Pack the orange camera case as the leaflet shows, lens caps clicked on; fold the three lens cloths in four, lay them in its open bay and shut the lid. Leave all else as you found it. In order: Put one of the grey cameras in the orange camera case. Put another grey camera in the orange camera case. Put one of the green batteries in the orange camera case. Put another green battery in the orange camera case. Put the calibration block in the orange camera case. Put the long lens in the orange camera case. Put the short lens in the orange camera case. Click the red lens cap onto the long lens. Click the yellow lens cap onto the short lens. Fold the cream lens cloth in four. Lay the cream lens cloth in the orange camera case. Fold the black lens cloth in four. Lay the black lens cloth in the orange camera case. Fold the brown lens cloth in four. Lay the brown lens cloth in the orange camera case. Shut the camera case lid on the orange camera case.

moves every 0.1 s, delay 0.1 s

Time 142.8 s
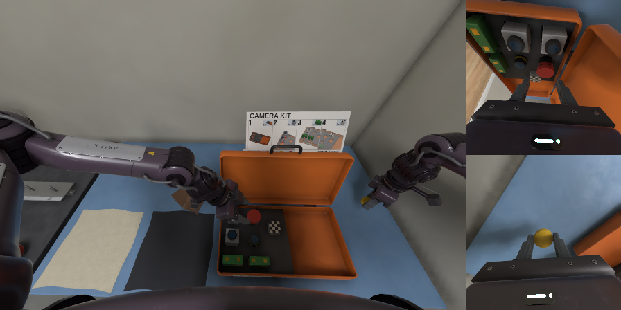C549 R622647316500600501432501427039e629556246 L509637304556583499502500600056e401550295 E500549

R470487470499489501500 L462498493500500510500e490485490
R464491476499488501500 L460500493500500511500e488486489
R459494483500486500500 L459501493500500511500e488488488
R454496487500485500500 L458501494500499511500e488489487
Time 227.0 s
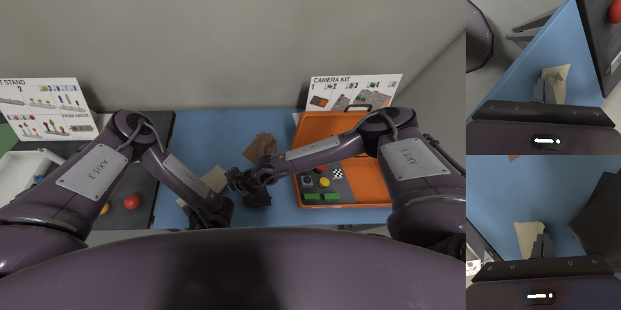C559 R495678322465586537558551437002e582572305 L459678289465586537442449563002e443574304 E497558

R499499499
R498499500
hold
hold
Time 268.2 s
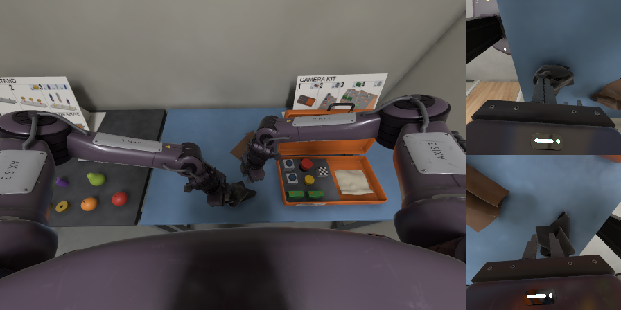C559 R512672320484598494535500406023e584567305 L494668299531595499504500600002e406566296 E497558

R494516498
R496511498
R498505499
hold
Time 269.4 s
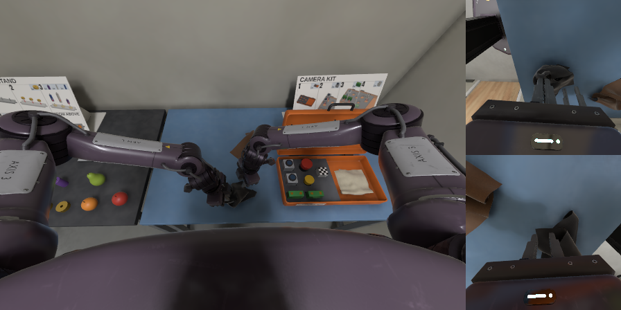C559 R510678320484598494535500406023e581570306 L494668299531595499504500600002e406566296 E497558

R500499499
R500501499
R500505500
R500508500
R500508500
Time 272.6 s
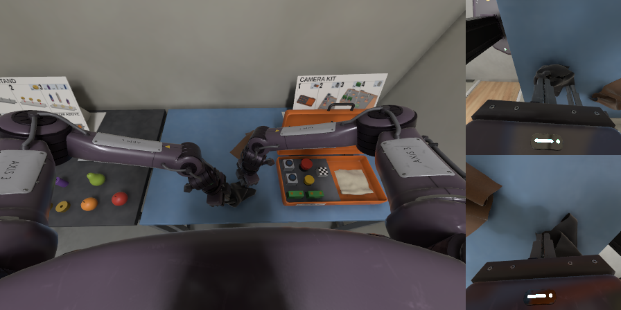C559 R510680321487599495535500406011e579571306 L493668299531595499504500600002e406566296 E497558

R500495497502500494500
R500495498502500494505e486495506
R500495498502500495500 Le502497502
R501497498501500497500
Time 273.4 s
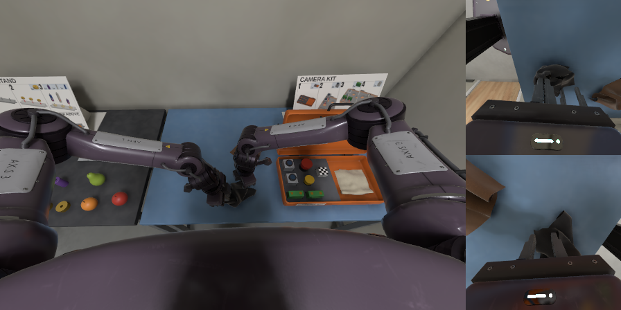C559 R510677319498600499535500406032e573569308 L493668299531595499504500600002e407565296 E497558

R499504500501500500497
R499508501
R500510501500500499500
R500511501
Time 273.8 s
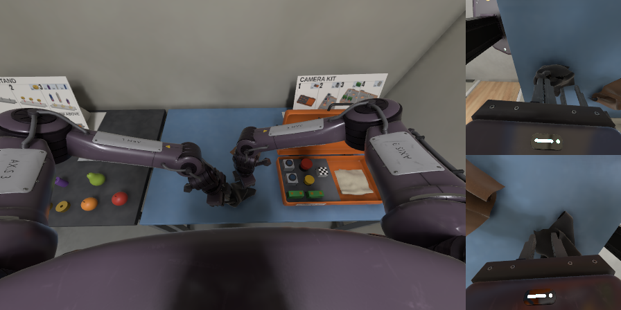C559 R510679320499600500535500406029e573570308 L494668299531595499504500600002e407565296 E497558

R499510501
R499508501
R500504499501500499497
hold
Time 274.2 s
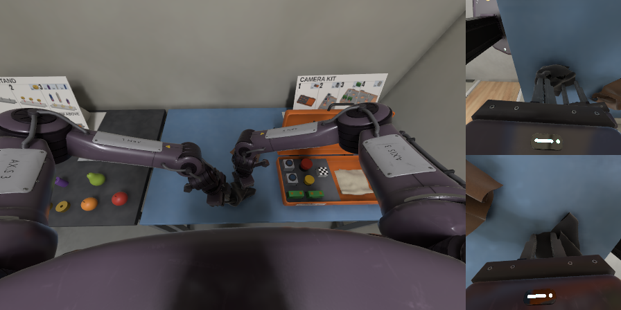C559 R509683321500600499535499406026e570572308 L494668299531595499504500600002e407565296 E497558

R501502499
hold
R501502499500500500495
hold
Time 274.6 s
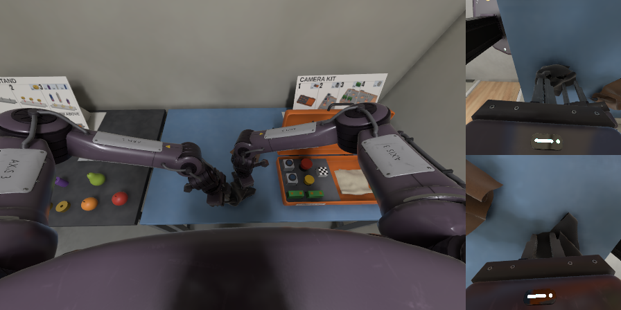C559 R509683321500600499535499406021e570572309 L494668299531595499504500600002e407565296 E497558

hold
R501502499501500500495
hold
R501502500501500500497
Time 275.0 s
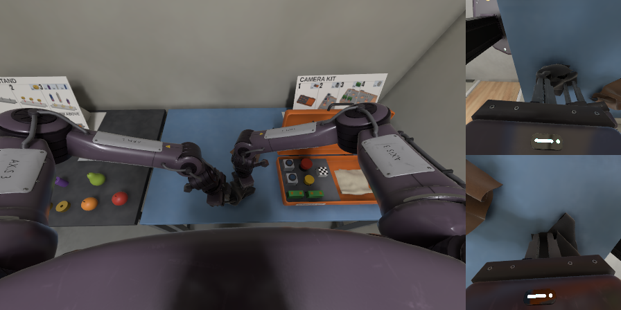C559 R509683321500600500536500407016e570572309 L494668300531595499504500600002e407565296 E497558

hold
hold
hold
R501502499499500500500
R501502499498500499500
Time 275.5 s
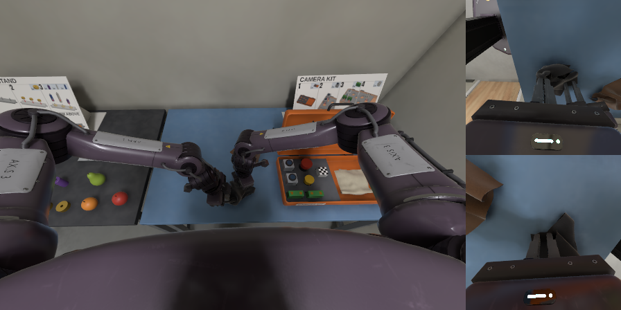C559 R509683321500600499536500407014e570572309 L494668300531595499504500600002e407565297 E497558

hold
R501502499499501499500
R501502499498501499500
R501502499498500499500
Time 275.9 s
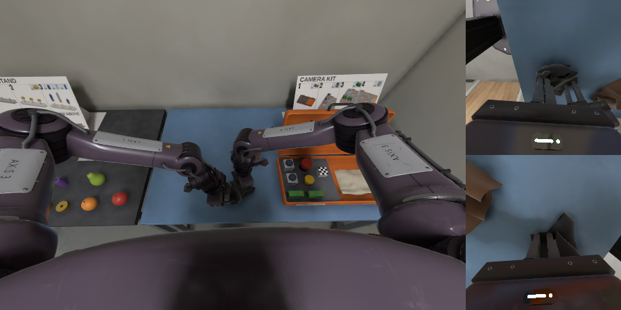C559 R509683321501600496535496406014e569572309 L494668300531595499504500600002e407565296 E497558

R501501499498500499500
R501501499498500499500
R501502499498500499500
R501501499498500499500
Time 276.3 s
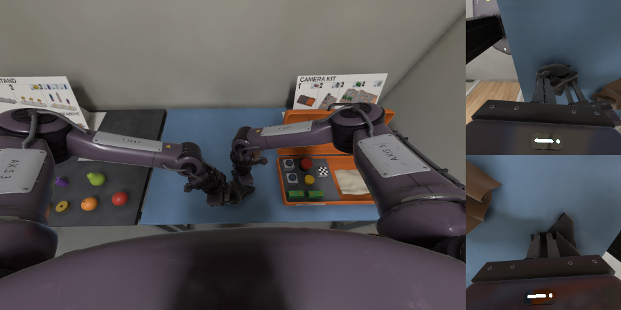C559 R509683321502600493535493407013e567573309 L494668299531595499504500600002e407565296 E497558

R501501499498500499503
R501502500498500499503
R499502504498500499503
R498502508499500500503
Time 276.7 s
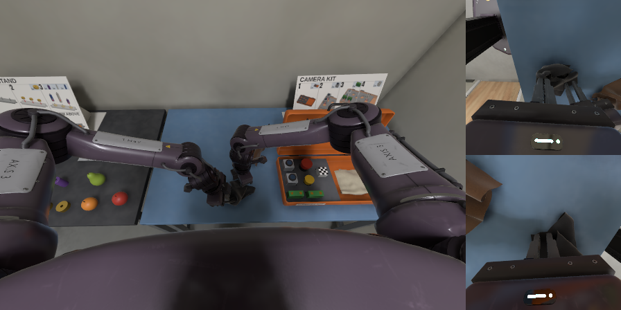C559 R509683322504599490535489407013e565573309 L494668300531595499504500600002e407565297 E497558

R497502511
R496502512500500500497
R496502511500500500492
R497502509500501500503
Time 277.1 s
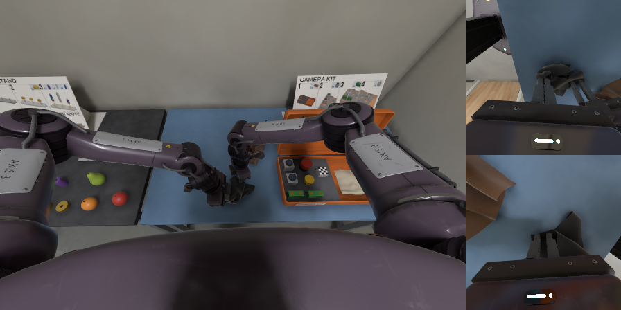C559 R507683327503599490536489407004e561573310 L494668300531595499504500600002e407565296 E497558

R499501504
R500501500
hold
hold
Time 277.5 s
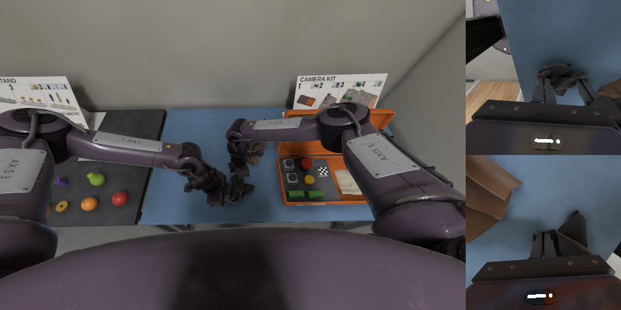C559 R507683328503599490535489407005e560573310 L494668299531595499504500600002e407565296 E497558

hold
hold
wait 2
R501502499501500500500
R501502499502500501500
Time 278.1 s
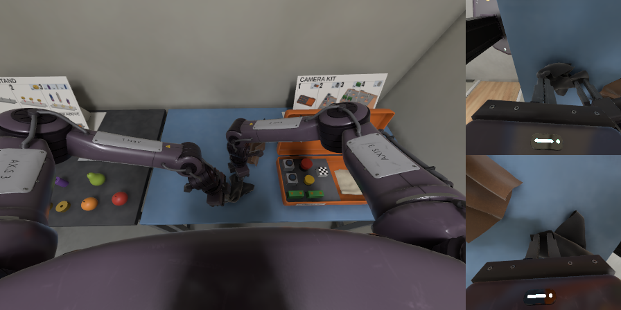C559 R506683329503600491535490407015e560573310 L494668299531595499504500600002e407565296 E497558

R501502499503500501500
R501501499503500501500
R501501499503500501500
R501501499503500501500
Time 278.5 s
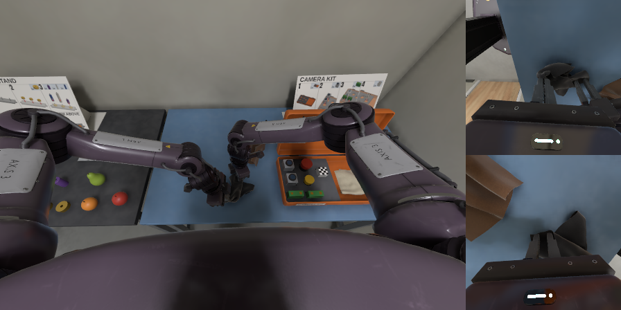C559 R506683329502600495535494407015e562573309 L494668299531595499504500600002e407565296 E497558

R501501499503500501500
R501500499503500501500
R501500499503500501500
R501500499502500501500
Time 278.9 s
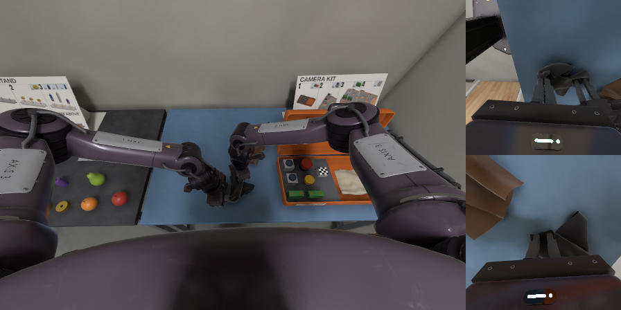C559 R507683329500600500535500406015e565573309 L494668299531595499504500600002e407565296 E497558

R501500499502500501500
R500500499503500501507
R500500501
R500501503501500500514
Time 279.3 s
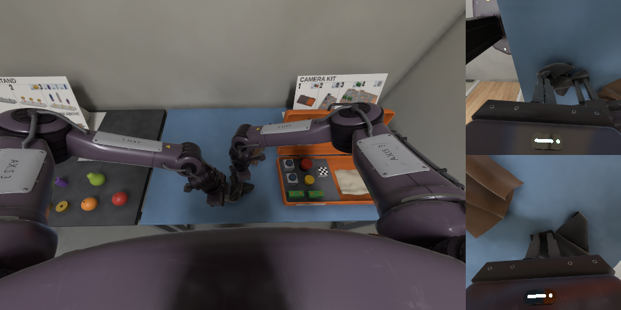C559 R506683329499600503535503407015e567573309 L494668299531595499504500600002e407565296 E497558

R499501503
R499501503
hold
R500501500499500500500
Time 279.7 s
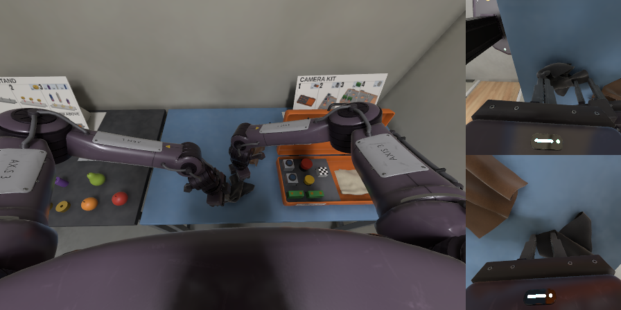C559 R506683330499600503535503407029e566572309 L494668299531595499504500600002e407565296 E497558

R500502499
R500502499499500499500
R500502499499500499500
R500502499499500500500
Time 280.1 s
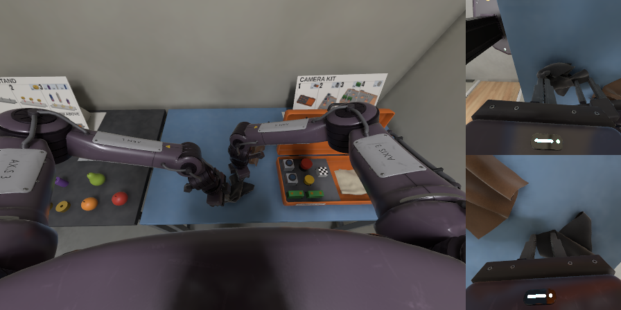C559 R506683331500600500536500407029e564573309 L494668299531595499504500600002e407565296 E497558

Re496499501
hold
R500502499
hold
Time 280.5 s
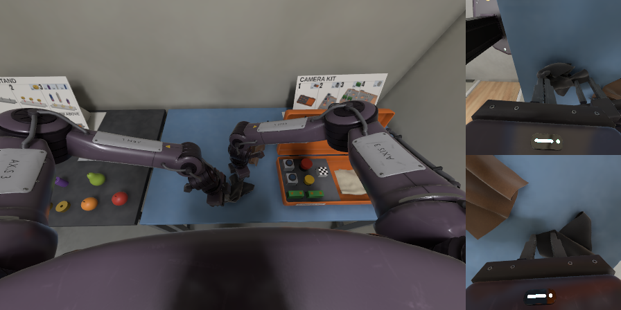C559 R506683331500600499536500407029e564572310 L494668299531595499504500600002e407565296 E497558

R500502499501500500495
hold
hold
R500502499500500500495
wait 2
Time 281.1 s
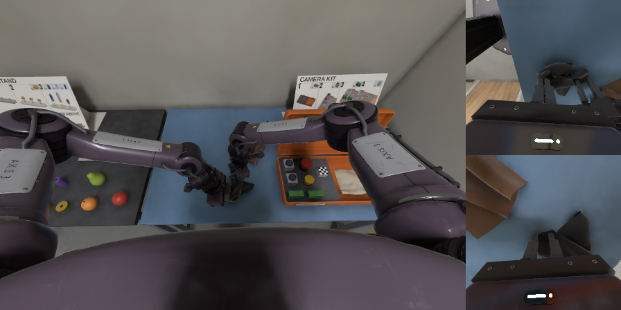C559 R506683331500600499536499407021e563572310 L494668300531595499504500600002e407565296 E497558

R501502499501500500495
hold
hold
hold
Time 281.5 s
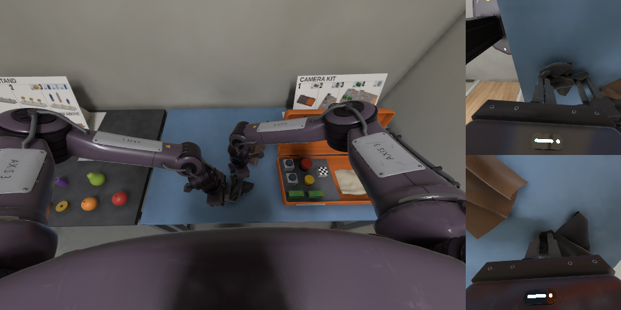C559 R506683330500600500536500407016e563572310 L494668300531595499504500600002e407565296 E497558

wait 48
R501502500500500500495
hold
R501502499
hold
hold
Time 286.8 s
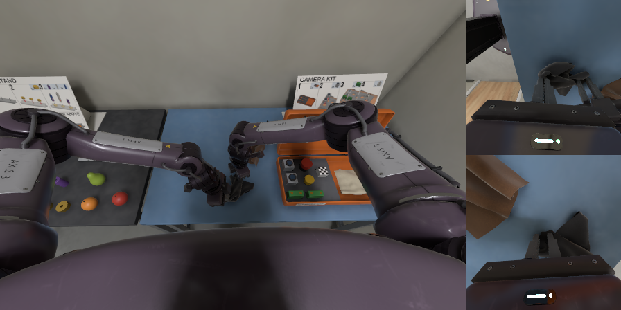C559 R506683331500600499536499407016e563572310 L494668300531595499504500600002e407565296 E497558

R501502499501500500497
hold
R501502500500501500497
hold
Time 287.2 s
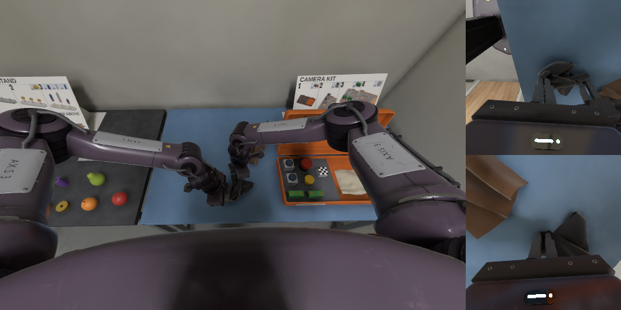C559 R506683330500600500536500407008e564572310 L494668300531595499504500600002e407565296 E497558

R500502499501500500497
hold
hold
R501502499500500500505
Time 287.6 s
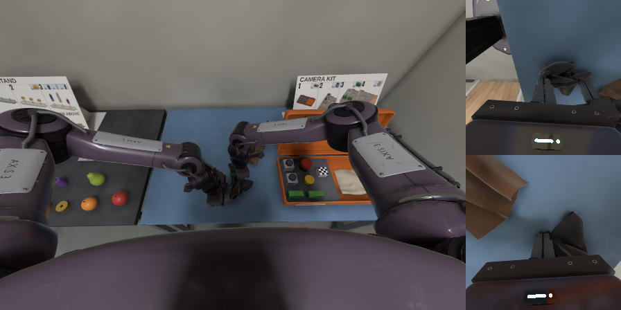C559 R506683331500600500535500406001e564572310 L494668300531595499504500600002e407565296 E497558

hold
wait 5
R500495499 L497498499500501501500
R500488498500499500500 L494496500500501502500
R500481498500498500500 L493495500500501503500
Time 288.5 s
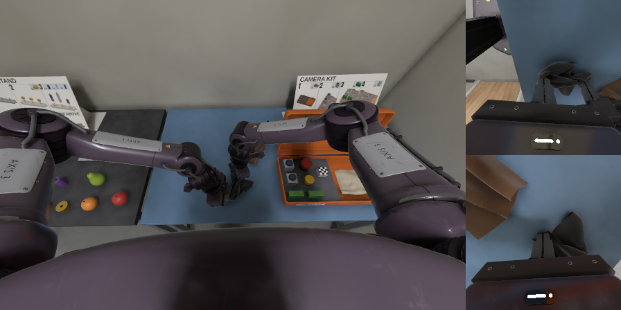C559 R506683330500600500535500406002e564572310 L493668299530595499505500600002e407565296 E497558

R500478498500498500500 L493494499500502504500
R499478498500498500500 L491493499501502504500
R498479499500497500500 L489492500501502504500
R497478499500495500500 L485490501500505504500
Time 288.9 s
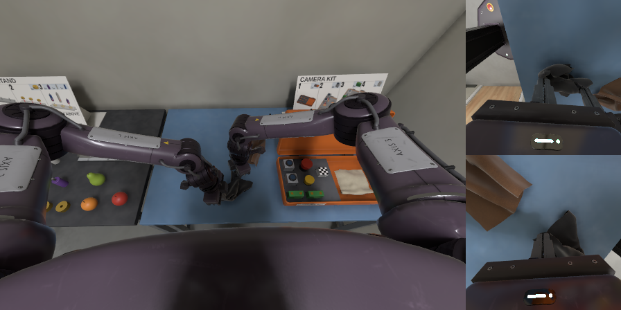C559 R506674330500600500538500408002e566567310 L489665300526597499507500600002e406562296 E497558

R495477499500492500500 L481488503501507505500
R494477500500490500500 L478486504501508506500
R493476500500490500500e492483504 L477485503501509507500
R493476500500490500500e494483503 L478485504501509506500
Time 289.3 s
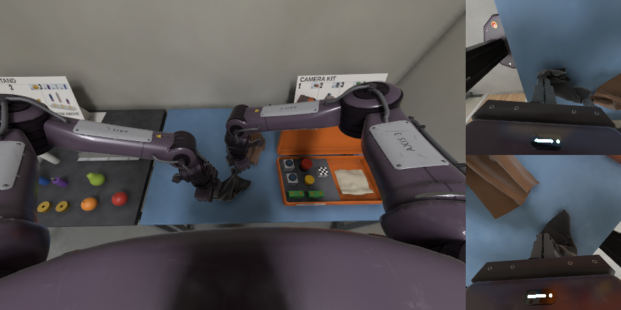C559 R504664330500600500548500412002e567561311 L481660301518598497516499599002e404556296 E497558

R494479500500491500500 L480486503501508505500e496483498
R495484500500493500500 L484489502501506504500
R497489500500495500500 L489493502501504504500
R499494499 L495497500
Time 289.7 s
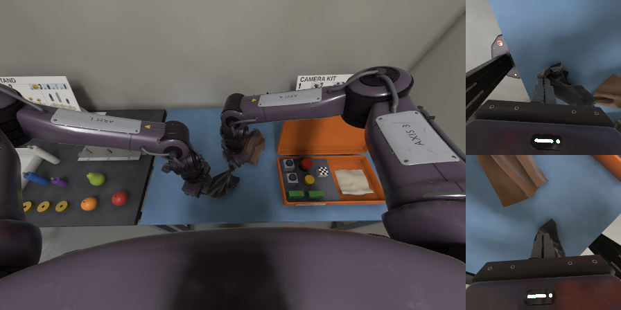C559 R500654331500600500560500420002e565554312 L472654303510600498529500596002e401549294 E497558

hold
L501499499
hold
hold
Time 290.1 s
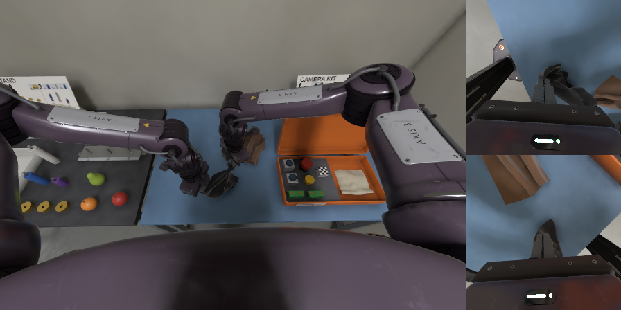C559 R500653331500600500561500421002e565554312 L471653303508600498530500596002e401548294 E497558

hold
L501500499
L502500499
hold
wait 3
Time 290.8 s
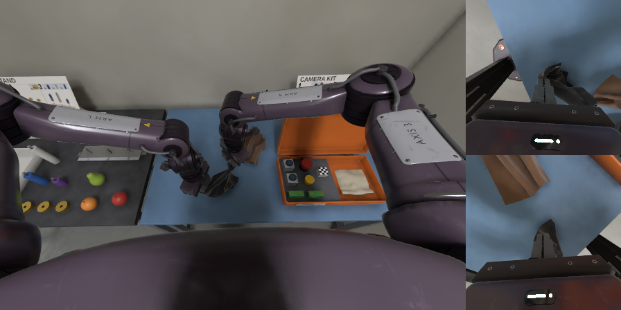C559 R500654331500600500561500421002e565554312 L471653303508600498530500596002e402548295 E497558

R501498499500502500500 L500498498500498500500
R500495499500505500500 L499495498500496500500
R499492498500509500500 L499492499500495500500
R499490498500511500500 L498491499500493501500
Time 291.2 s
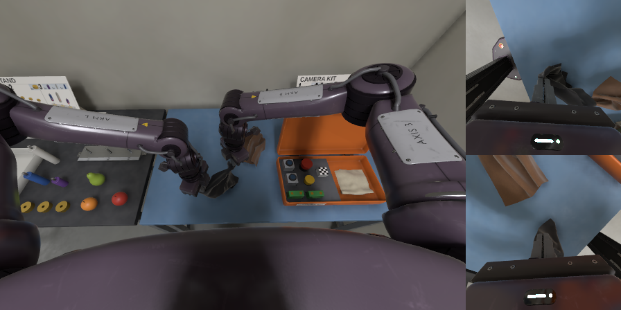C559 R500652331500600500555500416002e565554312 L471652303508600498525500597002e401548294 E497558

R499490499500512500500 L498490499500491501500
R499490499500513500500 L498489498500491501500
R498489499500513500500e496491501 L498489498499491501500
R499489499500513500500e496486501 L498489499499491501500
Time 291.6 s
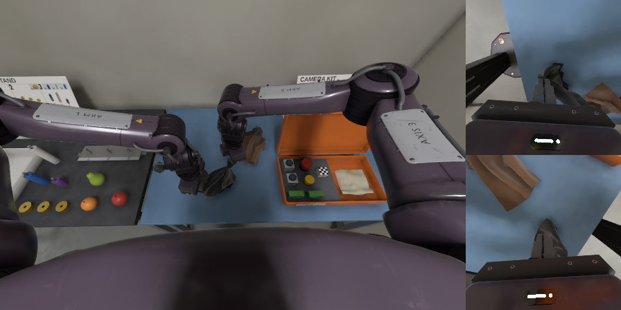C559 R499648331500600499539500408002e566554312 L470648303507600499513500599002e399547293 E497558

R499489499500513500500e496484501 L498489498500491501500
R499489499500513500500e495485500 L498489498500491501500
R499489499500513500500e496486500 L498489499500491501500
R500489498500513500500e497487499 L498490498500490501500
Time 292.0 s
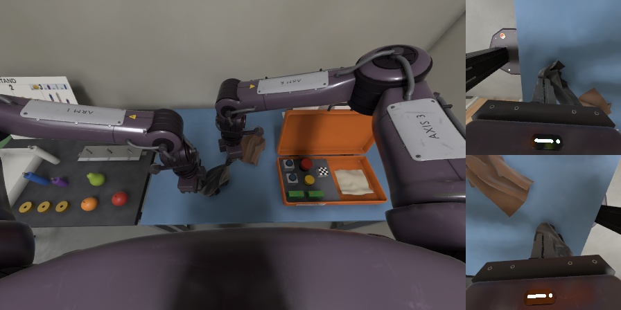C559 R498643331500600500520500402002e564546312 L468643303506600499499501600002e398544292 E497558

R499488499500513500500e497490500 L498489498500490501500
R499489499500513500500e498496500 L497489498500491501500
R499489499500513500500e497491499 L498489499500491501500
R499490499500513500500e495490499 L498490498499491501500
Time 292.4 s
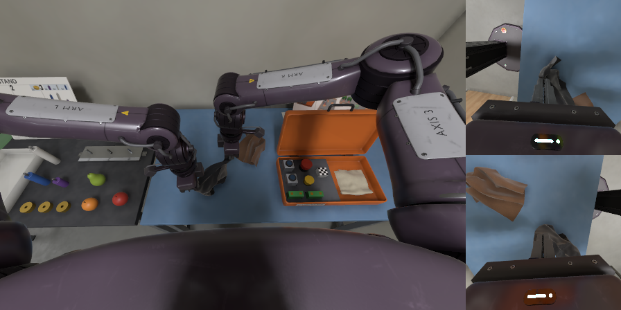C559 R498639331500600500500500400002e564542312 L467639302505600500484501599002e397542291 E497558

R499488499500513500500e497491499 L498489498500491501500
R499489499500513500500 L498489498500491501500
R499489499500513500500e498493499 L498489498500491501500
R499489499500513500500e496489498 L498489498500491501500e501487499
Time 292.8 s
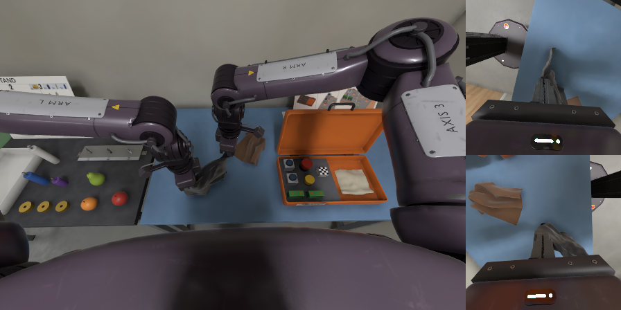C559 R497633331500600499477499403002e563537311 L466633302504600500468501595002e396540289 E497558

R499490498501513500500e497492499 L498490498500491501500e502483498
R500489498501513500500e499495499 L498489499500491501500e501487498
R500489499500513500500e498492499 L498489498499490501500e499492497
R499489500500513500500e496489498 L498489498499490501500e500489497
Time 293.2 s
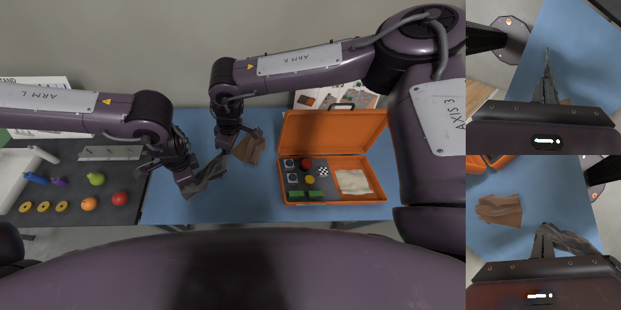C559 R496629331500600500460500408002e563534311 L465629302502600501456500590002e396535288 E497558

R499489499500513500500e497492498 L498489498500491501500e502485497
R500489499500513500500e499495499 L498489498500491501500e501488497
R500489499500513500500e498492498 L498490497499491501500
R500489500500513500500e496489497 L498490497499491501500
